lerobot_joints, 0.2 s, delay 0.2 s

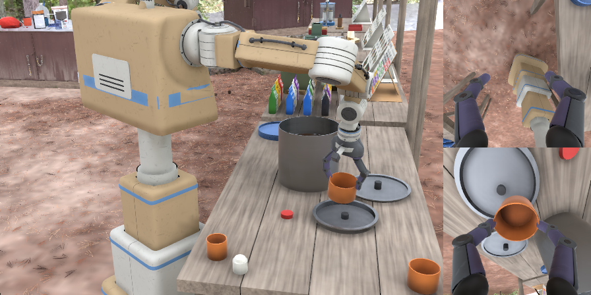R joints 92 80 -118 104 -51 -1 13, 322 -460 103, 17 17 -97, -17 98 14, 72, tips 0 -46 146, 0 43 147. L joints 119 35 -122 106 -70 19 -92, 390 278 254, -1 0 -100, 35 -94 0, 99, tips 0 58 146, 0 -57 147. Torso joints 589. Base. Camera -807 -1217 722, 62 70 -36, 74 -67 -3
{"right_j1.pos": 92.2, "right_j2.pos": 80.0, "right_j3.pos": -118.4, "right_j4.pos": 104.5, "right_j5.pos": -51.2, "right_j6.pos": -0.9, "right_j7.pos": 13.2, "right_grip.pos": 57, "right_thumb_x.pos": 0.0, "right_thumb_y.pos": -46.1, "right_thumb_z.pos": 146.1, "right_index_x.pos": 0.0, "right_index_y.pos": 42.8, "right_index_z.pos": 146.5, "left_j1.pos": 119.4, "left_j2.pos": 34.5, "left_j3.pos": -121.8, "left_j4.pos": 105.7, "left_j5.pos": -69.7, "left_j6.pos": 19.0, "left_j7.pos": -91.9, "left_grip.pos": 78, "left_thumb_x.pos": 0.0, "left_thumb_y.pos": 58.0, "left_thumb_z.pos": 145.9, "left_index_x.pos": 0.0, "left_index_y.pos": -57.2, "left_index_z.pos": 147.0, "t1.pos": 589.2, "forward.pos": 0.0, "left.pos": 0.0, "turn_left.pos": 0.0}

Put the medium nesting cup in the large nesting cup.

{"right_j1.pos": 105.1, "right_j2.pos": 75.9, "right_j3.pos": -108.0, "right_j4.pos": 112.0, "right_j5.pos": -75.5, "right_j6.pos": 3.5, "right_j7.pos": 26.9, "right_grip.pos": 45, "right_thumb_x.pos": 0.0, "right_thumb_y.pos": -27.1, "right_thumb_z.pos": 144.0, "right_index_x.pos": 0.0, "right_index_y.pos": 16.6, "right_index_z.pos": 142.0, "left_j1.pos": 119.3, "left_j2.pos": 34.5, "left_j3.pos": -121.8, "left_j4.pos": 105.6, "left_j5.pos": -69.7, "left_j6.pos": 19.0, "left_j7.pos": -91.9, "left_grip.pos": 79, "left_thumb_x.pos": 0.0, "left_thumb_y.pos": 58.1, "left_thumb_z.pos": 145.9, "left_index_x.pos": 0.0, "left_index_y.pos": -57.5, "left_index_z.pos": 146.9, "t1.pos": 589.2, "forward.pos": 0.0, "left.pos": 0.0, "turn_left.pos": 0.0}
